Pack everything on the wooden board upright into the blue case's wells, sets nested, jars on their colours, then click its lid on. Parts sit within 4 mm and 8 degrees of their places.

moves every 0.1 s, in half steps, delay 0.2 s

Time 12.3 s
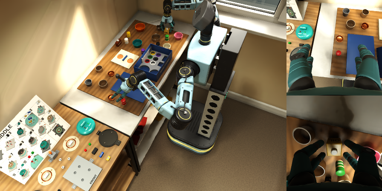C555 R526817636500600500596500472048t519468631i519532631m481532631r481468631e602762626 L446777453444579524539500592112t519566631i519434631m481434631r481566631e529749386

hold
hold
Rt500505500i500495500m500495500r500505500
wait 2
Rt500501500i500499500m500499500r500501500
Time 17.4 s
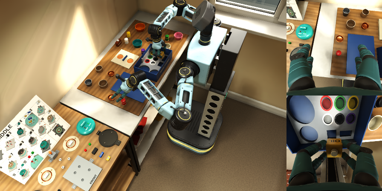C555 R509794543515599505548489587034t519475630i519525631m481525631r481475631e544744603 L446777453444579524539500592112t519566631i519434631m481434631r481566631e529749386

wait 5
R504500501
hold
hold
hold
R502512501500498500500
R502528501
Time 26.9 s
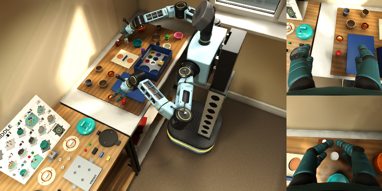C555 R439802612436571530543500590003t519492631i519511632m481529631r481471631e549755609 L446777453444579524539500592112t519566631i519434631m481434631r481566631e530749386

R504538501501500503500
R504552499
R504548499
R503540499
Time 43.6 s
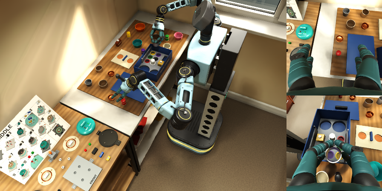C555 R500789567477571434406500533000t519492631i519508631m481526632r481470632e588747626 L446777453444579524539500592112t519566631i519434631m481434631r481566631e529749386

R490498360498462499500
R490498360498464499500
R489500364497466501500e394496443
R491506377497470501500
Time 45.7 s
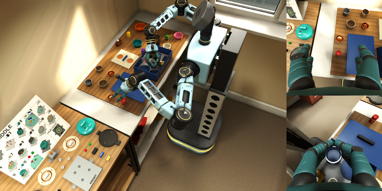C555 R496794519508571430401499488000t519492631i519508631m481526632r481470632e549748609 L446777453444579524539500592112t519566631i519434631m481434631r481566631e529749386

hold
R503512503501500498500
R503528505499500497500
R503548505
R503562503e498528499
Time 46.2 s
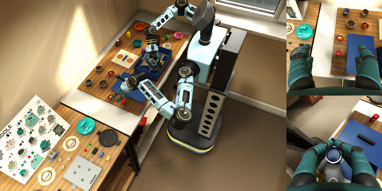C555 R497795520508571430401500488000t519492631i519508631m481526632r481470632e549748609 L446777453444579524539500592112t519566631i519434631m481434631r481566631e529749386

R504568501e495524496
R504564501e494526494
R504552501
R504540501
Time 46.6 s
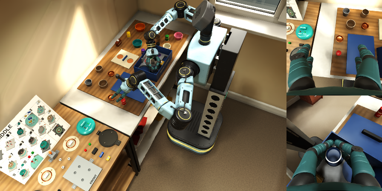C555 R497806520509570430401501488000t519492631i519508631m481526632r481470632e549753609 L446777453444579524539500592112t519566631i519434631m481434631r481566631e529749386

R502530501
R502524501
hold
hold
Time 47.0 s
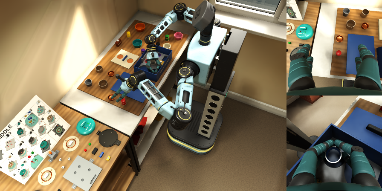C555 R497813520509570430401501488000t519492631i519508631m481526632r481470632e548757608 L446777453444579524539500592112t519566631i519434631m481434631r481566631e529749386

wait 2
Rm500505500r500495500
Rr500494500
Rm500505500r500494500
R502500501r500498500
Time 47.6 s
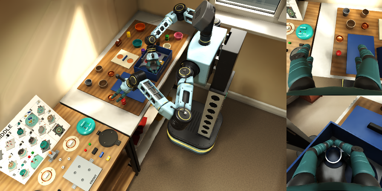C555 R497815520509571430401501488000t519492631i519508631m481526632r481469632e548758608 L446777453444579524539500592112t519566631i519434631m481434631r481566631e529749386

Rm500500499r500501500
hold
hold
Rr500501499
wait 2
R504472501
R504446501
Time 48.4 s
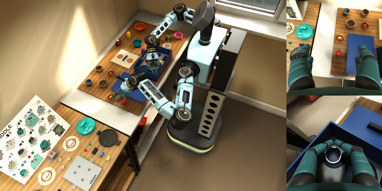C555 R497815520509571430401501488000t519492631i519508631m481530631r481466631e548758608 L446777453444579524539500592112t519566631i519434631m481434631r481566631e529749386

R502424501
R501416503500502500500
R502408507500506500500e513452511
R501406517500512500500e520450515
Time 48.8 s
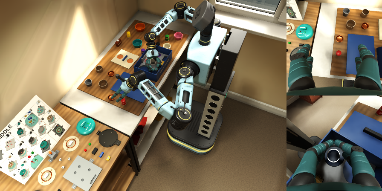C555 R497806520508571430401500489000t519492631i519508631m481530631r481466631e549755609 L446777453444579524539500592112t519566631i519434631m481434631r481566631e529749386

R495420542500520500500e536458526
R488442572500526500500e548474534
R483470601500532500500e564486543
R478490621498536499500e568496543
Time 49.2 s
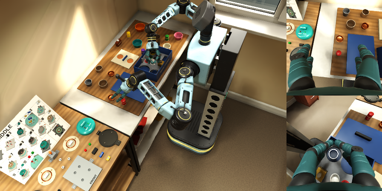C555 R496791525502571430400500497000t519492631i519508631m481530631r481466631e552746611 L446777453444579524539500592112t519566631i519434631m481434631r481566631e529749386

R475504631500540500500
R475508633500542500500
R475508633502544501500
R475508633500546500500
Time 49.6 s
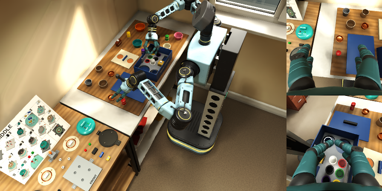C555 R491789545487571430402500519000t519492631i519508631m481530631r481466631e564745619 L446777453444579524539500592112t519566631i519434631m481434631r481566631e529749386

R475510633500546500500
R477510631500546500500
R475510631502546501500e541500511
R475508631502548501500e539494508
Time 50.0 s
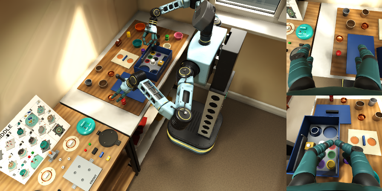C555 R486790569468570436411501545000t519492631i519508631m481530631r481466631e576747624 L446777453444579524539500592112t519566631i519434631m481434631r481566631e529749386

R473506630502548501500
R475506631502548501500
R476508629502548501500
R473508630502548501500
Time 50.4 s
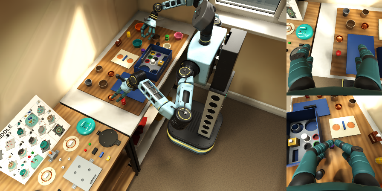C555 R480792592452570448427501569000t519492631i519508631m481530631r481466631e583747626 L446777453444579524539500592112t519566631i519434631m481434631r481566631e529749386

R473508630502546501500
R472508629502546501500
R472508629502546501500
R472508629502544501500
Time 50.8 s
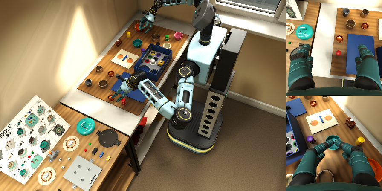C555 R475794615439571464449500586000t519492631i519508631m481530631r481466631e585748626 L446777453444579524539500592112t519566631i519434631m481434631r481566631e529749386

R472508629502542501500e463502492
R473510624502540501500e455502490
R477526604502536501500e455510490
R481544580502530501500e457516489
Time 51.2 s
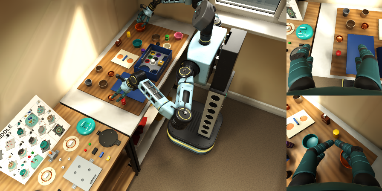C555 R470795639432571480473501596000t519492631i519508631m481530631r481466631e581749625 L446777453443579524539500592112t519566631i519434631m481434631r481566631e530749386

R489548549502522501500e471520493
R495544523502516501500
R498528506
hold
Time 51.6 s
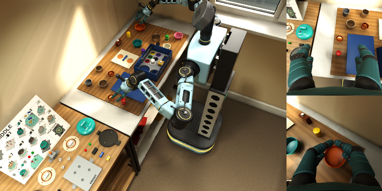C555 R467802653430571492489501599000t519492631i519508631m481530631r481466631e574751624 L446777453444579524539500592112t519566631i519434631m481434631r481566631e530749386

hold
hold
hold
hold
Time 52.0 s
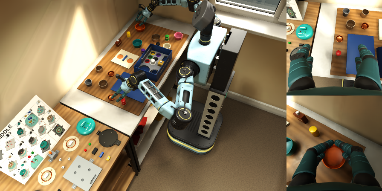C555 R467805653430571495492500600000t519492631i519508631m481530631r481466631e574752623 L446777453444579524539500592112t519566631i519434631m481434631r481566631e530749386

R501498496
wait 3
Rm500507500r500493500
hold
Rm500507500r500493500
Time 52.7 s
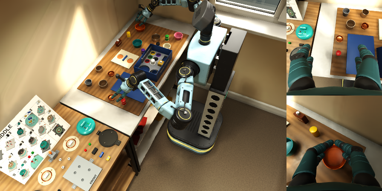C555 R467805653430571495492500600000t519492631i519508631m481530631r481466631e574752624 L446777453444579524539500592112t519566631i519434631m481434631r481566631e530749386

Rm500507500r500493500
Rm500507500r500493500
Rm500507500r500494500
Rm500507500r500495500
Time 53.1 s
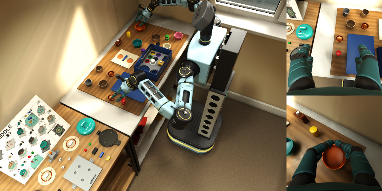C555 R467805653430571495492500600000t519492631i519508631m481537631r481458631e574752624 L446777453444579524539500592112t519566631i519434631m481434631r481566631e530749386

Rm500506500r500496500
Rm500505500r500496500
Rm500504500
Rm500504500r500497500
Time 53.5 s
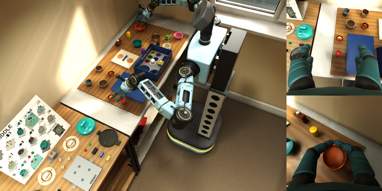C555 R467805653430571495492500600000t519492631i519508631m481545631r481452631e574752624 L446777453444579524539500592112t519566631i519434631m481434631r481566631e530749386

Rr500497500
Rm500503500r500497500
R501500498m500503500r500497500
R503518499m500503500
R503538497m500503500r500497500
R503550499
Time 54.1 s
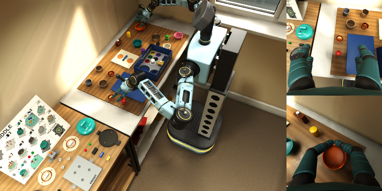C555 R467805653430571495492500600000t519492631i519508631m481551631r481447631e574752623 L446777453444579524539500592112t519566631i519434631m481434631r481566631e530749386

R503550499m500502500
R501540498m500502500
R503530499m500502500
R503518499m500502500
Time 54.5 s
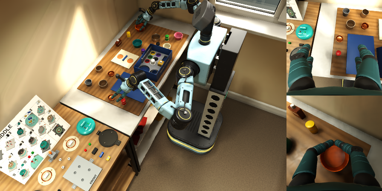C555 R467813653430571494492500600000t519492631i519508631m481554631r481445631e573756623 L446777453444579524539500592112t519566631i519434631m481434631r481566631e530749386

hold
R503502499
hold
hold
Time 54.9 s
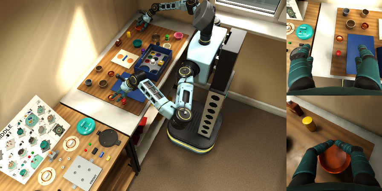C555 R467817652430571494492500600000t519492631i519508631m481556631r481444631e572758623 L446777453444579524539500592112t519566631i519434631m481434631r481566631e530749386

Rm500494501r500506501
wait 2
Rm500496500r500504500
Rm500497500r500503500
Rm500497500r500503500
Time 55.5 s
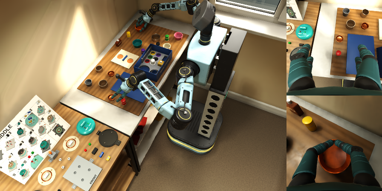C555 R467817652430571495492500600000t519492631i519508631m481551632r481450632e572758623 L446777453444579524539500592112t519566631i519434631m481434631r481566631e530749386

Rm500496500r500504500
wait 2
R502466501500498500500
R503434499
R502398494
R504384482500496500500
R505386458e525442506
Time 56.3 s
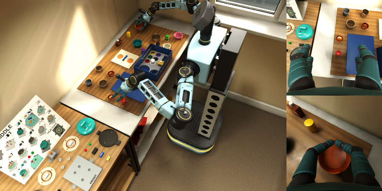C555 R467812653430571494492500600000t519492631i519508631m481549632r481451632e573756623 L446777453444579524539500592112t519566631i519434631m481434631r481566631e530749386

R507402431500496500500e534442505
R508434402500496500500e534450505
R510462383500494500500e533460502
R511482371
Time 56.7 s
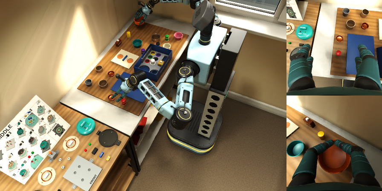C555 R467795648430571493490500600000t519492631i519508631m481549632r481451632e578746624 L446777453444579524539500592112t519566631i519434631m481434631r481566631e530749386

R511494367498494499500
R511498367498494499500
R511500367498494499500
R511500367500494500500
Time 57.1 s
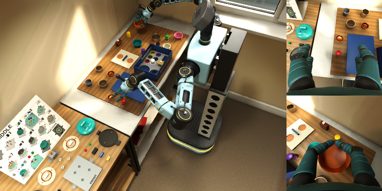C555 R469788626430571492488499599000t519492631i519508631m481549632r481451632e583740625 L446777453444579524539500592112t519566631i519434631m481434631r481566631e529749386

R511500367499494502500
R513500368498494499500e475468486
R513500368498494499500e468466481
R513498368498494499500
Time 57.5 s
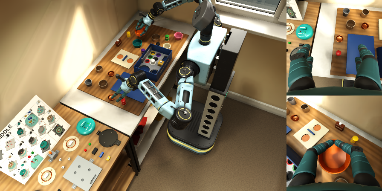C555 R470789602430571490485499599000t519492631i519508631m481549632r481451632e582735623 L446777453444579524539500592112t519566631i519434631m481434631r481566631e529749386

R513498368
R512498370498494499500
R512500370
R512500370498494499500e436482463
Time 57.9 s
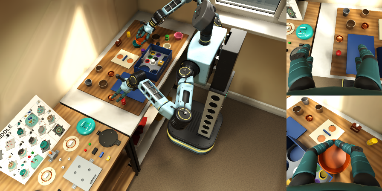C555 R472788579430571488482499598000t519492631i519508631m481549632r481451632e576729620 L446777453444579524539500592112t519566631i519434631m481434631r481566631e529749386

R512500370e432482457
R511500371499494502500e430484450
R511500373e429488446
R510506390499496502500e435494448
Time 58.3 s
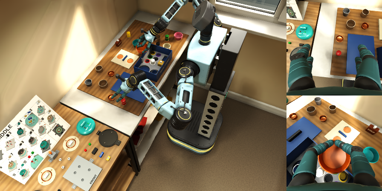C555 R474789556431571485479500598000t519492631i519508631m481549632r481451632e565726614 L446777453444579524539500592112t519566631i519434631m481434631r481566631e529749386

R509514411
R507522444498498499500
R506526468
R506520489
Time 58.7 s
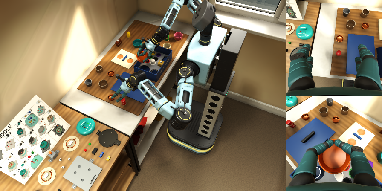C555 R475790536431571484477499597000t519492631i519508631m481549632r481451632e553725604 L446777453444579524539500592112t519566631i519434631m481434631r481566631e529749386

R504510499500498500500
R504502501
hold
hold
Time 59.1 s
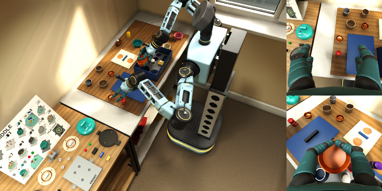C555 R475793532431571483477500597000t519492631i519508631m481549632r481451632e550727602 L446777453444579524539500592112t519566631i519434631m481434631r481566631e529749386

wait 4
R503500503
hold
hold
hold
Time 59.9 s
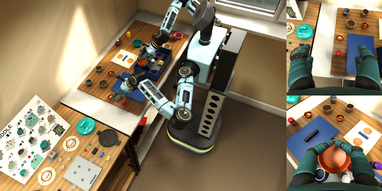C555 R475794532432571483476500597000t519492631i519508631m481549632r481451632e550727602 L446777453444579524539500592112t519566631i519434631m481434631r481566631e529749386

R502512501499502502500
R503528499
R503550499
R504564501
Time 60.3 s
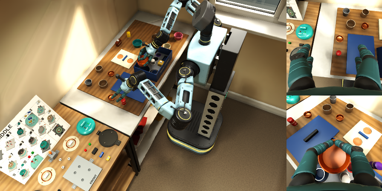C555 R475795532431571484476500597000t519492631i519508631m481549632r481451632e550727603 L446777453444579524539500592112t519566631i519434631m481434631r481566631e529749386

R504570501e480542498
R504566501
R504552501
R504540501
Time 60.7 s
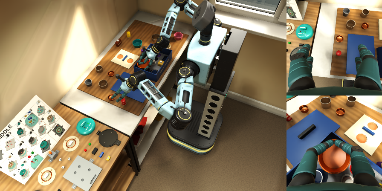C555 R475806532431571484477500597000t519492631i519508631m481549632r481451632e547734603 L446777453444579524539500592112t519566631i519434631m481434631r481566631e529749386

R504530501
R502524501
R502516501
hold
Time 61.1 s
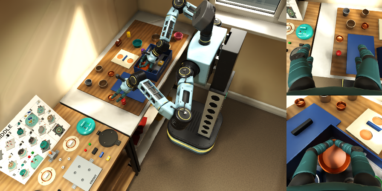C555 R475813532431570484477500597000t519492631i519508631m481549632r481451632e545739602 L446777453444579524539500592112t519566631i519434631m481434631r481566631e529749386

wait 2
Rm500503500r500497500
Rm500504500r500496500
Rm500504500r500496500
hold
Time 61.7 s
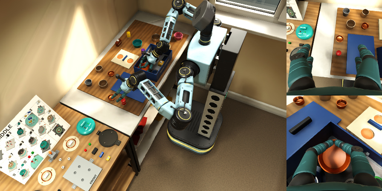C555 R475815532431570484477500597000t519492631i519508631m481550632r481451632e544741602 L446777453444579524539500592112t519566631i519434631m481434631r481566631e529749386

Rm500501500
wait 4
R502472501
R502446501m500500499
R502422501e519442500
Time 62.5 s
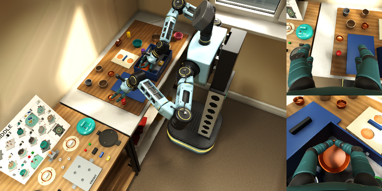C555 R475815532431571484477500597000t519492631i519508631m481553632r481447632e544741602 L446777453444579524539500592112t519566631i519434631m481434631r481566631e529749386

R504414501e523438499
R501408509e530436503
R499410523e539442510
R493432550
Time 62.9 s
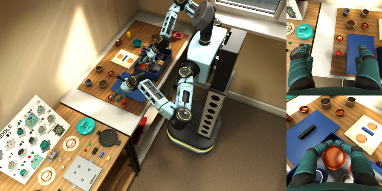C555 R475804532431570484477500597000t519492631i519508631m481553631r481447632e547733602 L446777453444579524539500592112t519566631i519434631m481434631r481566631e529749386

R487462582
R482494610
R480514624500498500500
R480524630e555518545
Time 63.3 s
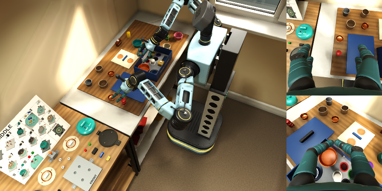C555 R474791542431570483477500597000t519492631i519508631m481553631r481447632e555726606 L446777453444579524539500592112t519566631i519434631m481434631r481566631e529749386

R479526632e548516534
R479526632500500500500e543518530
R477526631e540536534
R477526633e531540529
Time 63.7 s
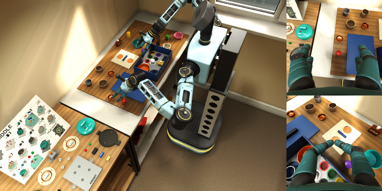C555 R470795561431571482475500597000t519492631i519508631m481553631r481447632e565729615 L446777453444579524539500592112t519566631i519434631m481434631r481566631e529749386

R479528632e526544525
R482526624502498501500e517540518
R485522608
R487516582
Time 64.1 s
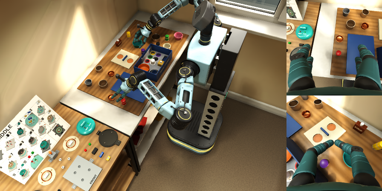C555 R465799585432571482475501597000t519492631i519508631m481553631r481447632e571735620 L446777453444579524539500592112t519566631i519434631m481434631r481566631e530749386

R491510556
R497504530
hold
R501498503
